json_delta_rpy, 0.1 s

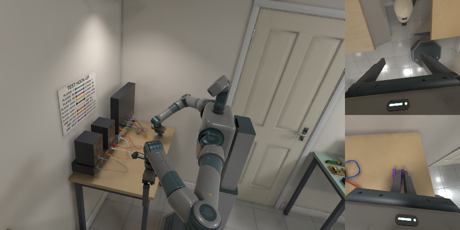R 444 -543 817, -15 -53 -83, -96 27 0, 10. L 332 420 1116, 0 0 -100, 0 -100 0, 128. Base. Camera 209 1126 1918, 8 -88 -46, -98 -16 13

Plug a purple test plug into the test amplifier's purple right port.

{"right": {"position": {"x": 0.4, "y": 0.2, "z": 11.6}, "rotation": {"roll": 0.0, "pitch": 0.1, "yaw": 0.2}, "grip": 0.00}}
